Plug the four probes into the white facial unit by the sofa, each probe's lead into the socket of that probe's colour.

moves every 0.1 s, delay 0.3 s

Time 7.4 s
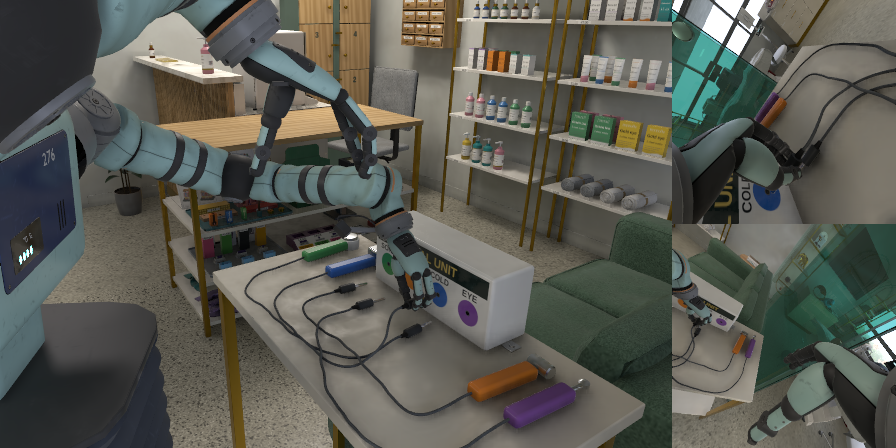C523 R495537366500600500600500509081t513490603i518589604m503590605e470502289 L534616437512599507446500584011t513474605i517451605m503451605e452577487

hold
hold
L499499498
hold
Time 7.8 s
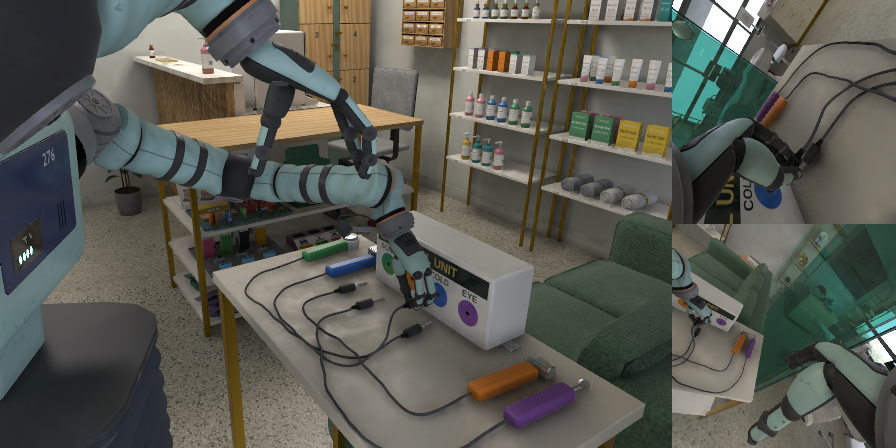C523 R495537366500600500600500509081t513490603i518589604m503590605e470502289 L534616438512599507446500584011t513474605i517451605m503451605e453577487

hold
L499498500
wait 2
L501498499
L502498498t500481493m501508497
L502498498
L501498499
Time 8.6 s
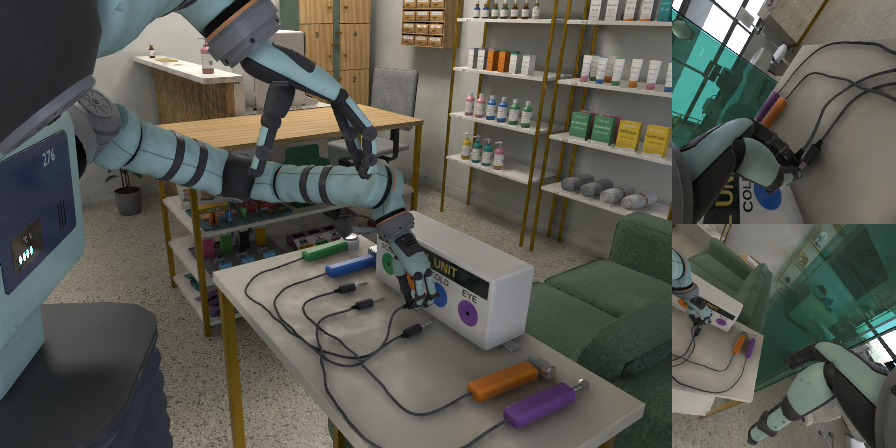C523 R495537366500600500600500509081t513490603i518589604m503590605e470502289 L534616437512599507446500584011t513474605i517451605m503451605e453577487

L502498501
L504498503
L503498504500503500500
L501498505501506499500
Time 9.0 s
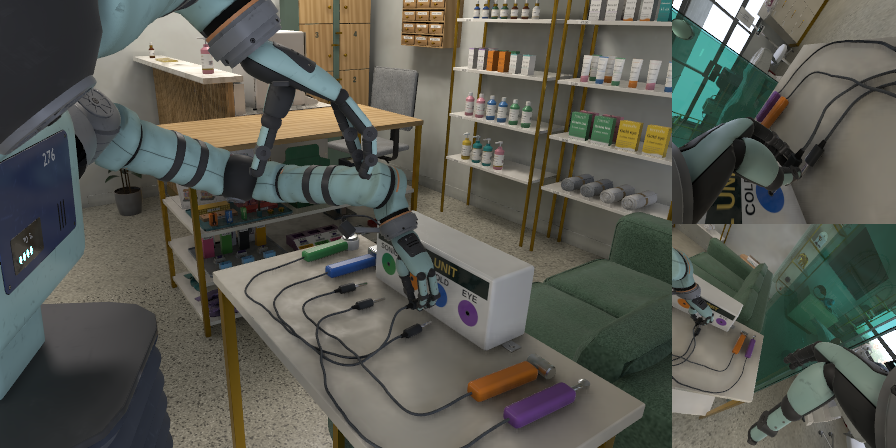C523 R495537366500600500600500509081t513490603i518589604m503590605e470502289 L535616437512599507446500584011t513474604i517451605m503451606e454577486

L502498504501505499500
L503499504
L504499504
L506498504
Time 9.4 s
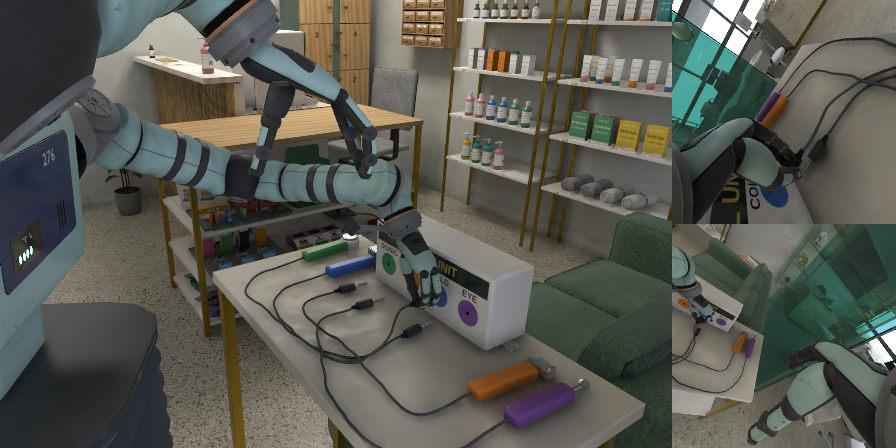C523 R495537366500600500600500509081t513490603i518589604m503590605e470502289 L537615439513599507450500587011t513474605i517451605m503451606e455576485

hold
L501499502
hold
L500499501
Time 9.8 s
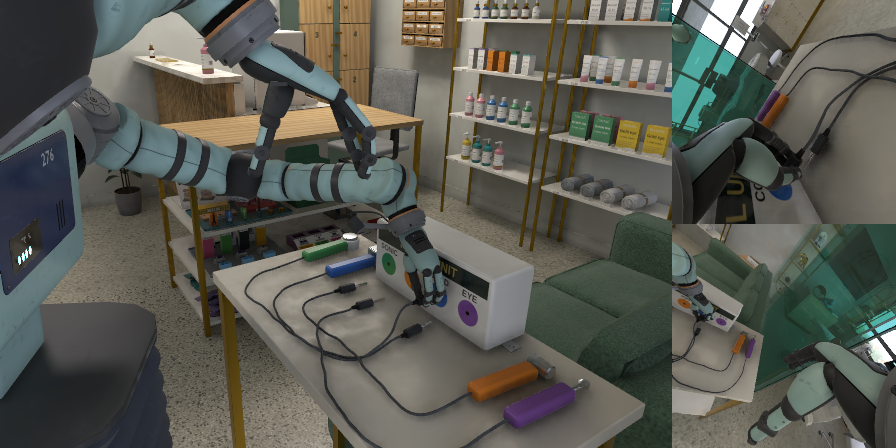C523 R495537365500600500600500509081t513490603i518589604m503590605e470502289 L539615440513599507452500588010t513474604i517451605m504451606e456576484

Lt500485495i500509497m500506497
L499499500t500495499i500503499m500502499
L498499500t500501500i500499500m500499500
L496499499500498500500t500501500m500499500
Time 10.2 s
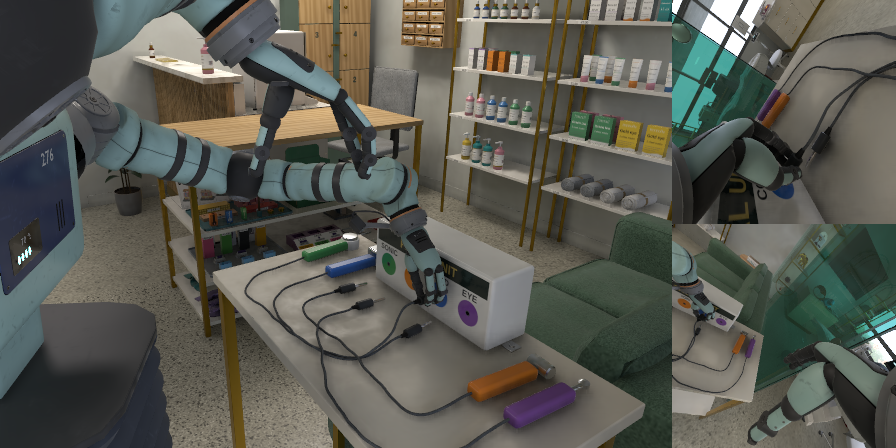C523 R495537365500600500600500509081t513490603i518589604m503590605e470502289 L539615440513599507452500588010t513474604i517451605m504451606e456576484

L493500497500497501500t500502500i500498500m500498500
L491500495500496501500t500502500i500498500m500498500
L492499496500496500500t500505500i500494500m500494500
L494498498499497500500t500503500
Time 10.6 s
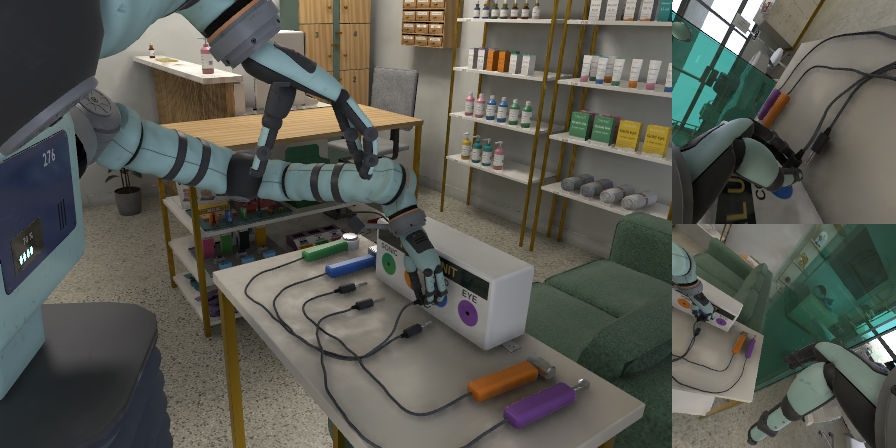C523 R495537366500600500600500509081t513490603i518589604m503590605e470502289 L538616440513599508450500587014t513476605i517449606m503449606e456576485

Lt500501500
L499499499500500500500t500499500m500499499
hold
Lt500495500i500504500m500504500
